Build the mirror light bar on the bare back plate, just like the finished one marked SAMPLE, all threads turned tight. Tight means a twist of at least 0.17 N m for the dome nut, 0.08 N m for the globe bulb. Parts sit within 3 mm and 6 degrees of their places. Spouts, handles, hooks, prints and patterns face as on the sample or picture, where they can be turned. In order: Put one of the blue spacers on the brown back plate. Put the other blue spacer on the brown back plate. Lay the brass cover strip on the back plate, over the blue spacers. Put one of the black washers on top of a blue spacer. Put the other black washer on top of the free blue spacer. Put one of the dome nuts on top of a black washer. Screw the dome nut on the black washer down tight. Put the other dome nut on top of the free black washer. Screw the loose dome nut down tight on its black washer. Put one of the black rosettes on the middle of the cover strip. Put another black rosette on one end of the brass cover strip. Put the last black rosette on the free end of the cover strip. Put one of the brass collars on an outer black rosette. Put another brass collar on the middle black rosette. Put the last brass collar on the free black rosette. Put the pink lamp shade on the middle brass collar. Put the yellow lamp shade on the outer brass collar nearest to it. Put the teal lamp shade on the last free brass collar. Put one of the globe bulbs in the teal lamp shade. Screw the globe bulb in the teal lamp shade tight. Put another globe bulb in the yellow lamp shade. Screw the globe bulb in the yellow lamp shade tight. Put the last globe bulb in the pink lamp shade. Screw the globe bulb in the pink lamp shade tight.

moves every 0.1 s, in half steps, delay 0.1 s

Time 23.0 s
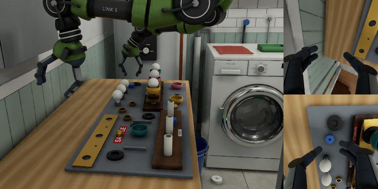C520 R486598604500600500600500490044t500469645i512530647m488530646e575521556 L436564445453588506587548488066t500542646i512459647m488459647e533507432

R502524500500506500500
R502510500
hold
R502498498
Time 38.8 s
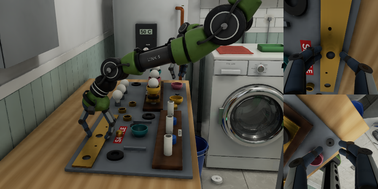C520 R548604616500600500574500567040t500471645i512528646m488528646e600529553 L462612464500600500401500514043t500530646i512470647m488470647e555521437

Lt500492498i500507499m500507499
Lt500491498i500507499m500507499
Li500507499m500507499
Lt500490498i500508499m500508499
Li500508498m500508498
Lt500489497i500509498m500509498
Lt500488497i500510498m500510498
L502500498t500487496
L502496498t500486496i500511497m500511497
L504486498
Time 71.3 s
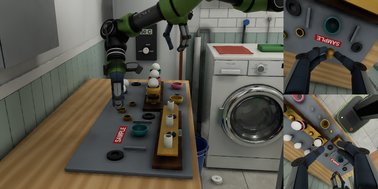C520 R534551528500600500570500428033t500474645i512524647m488525646e629507538 L479587468500600500509500400016t500517645i512484646m488484646e545489450

R502574500 L523502490500444500500
R502592498 L529502488500432500500
R504606498 L529502486500424500500
R504612498 L531502484500420500500
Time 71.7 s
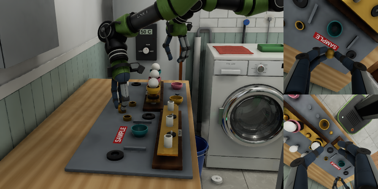C520 R534564529500600500570500428036t500473645i512526647m488526646e630507538 L483588466500600500540500409016t500517645i512484646m488484646e543488450

R504614498 L531502484500420500500
R502614498 L531502486500420500500
R502610498 L531504486502420500500
R502598500500500500500 L531504486502418500500
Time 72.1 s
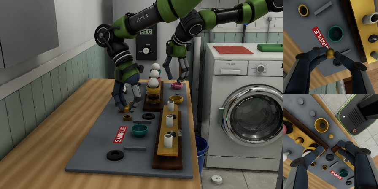C520 R534585528500600500570500428036t500473645i512526647m488526646e627507538 L488589464499600500580501440016t500517645i512484646m488484646e544490446

R502582498 L531504484502418498500
R502562500 L531502484500420498500
R502542498 L531502486500420500500
R502522500 L531504486500420500500
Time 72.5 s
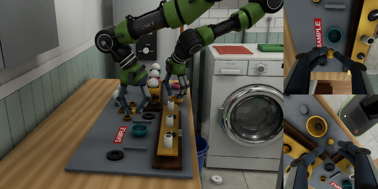C520 R534601528500600500570500428036t500473645i512526647m488526646e621508536 L493590461499600500599501487016t500517645i512484646m488484646e549495439

L531504486502420500500
L531504484502420500500
L531504484500420500500
L531504486500420500500
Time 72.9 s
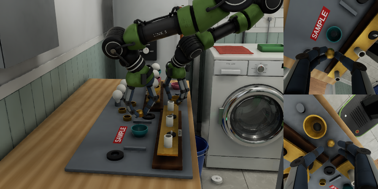C520 R534604528500600500570500428036t500473645i512526647m488526646e620508536 L498591459499600500593501536016t500517645i512484646m488484646e559501433

R502500500 L531504486500418500500
L531504486502418500500t500492497i500510496m500508497
L531504486502420500500
L531504486500420500500
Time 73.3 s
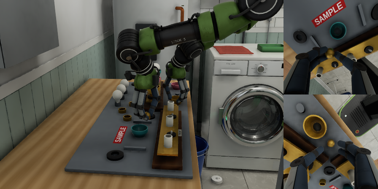C520 R534604528500600500570500428036t500473645i512526647m488526646e620508536 L504592456500600500563500578016t500517645i512484646m488484646e572506428

L531504486500420500500
L531504488500420502500
L531504488500420502500
L531502486500420502500
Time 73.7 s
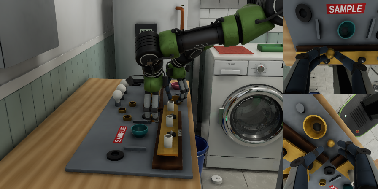C520 R534604528500600500570500428036t500473645i512526647m488526646e620508536 L509593454500600500518500598016t500517645i512484646m488485646e586508425

L531504486502420500500
L531504486502420500500
L531504486500420500500
L531504486500420502500
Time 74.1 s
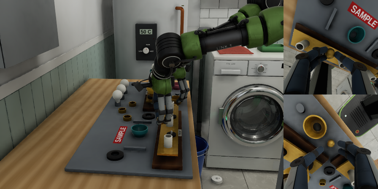C520 R534604528500600500570500428036t500473645i512526647m488526646e620508536 L514594451500600500467500595016t500517645i512484646m488485646e600509423

L531504488500420502500
L529504490500426502500
L525504492500436500500
L518504493500452500500
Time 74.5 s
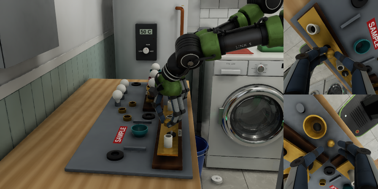C520 R534604528500600500570500428036t500473645i512526647m488526646e620508536 L519595449500600500426500568016t500517645i512484646m488485646e611507420

L512506495500466502500
L506504498500482502500
hold
L504500500500498500500
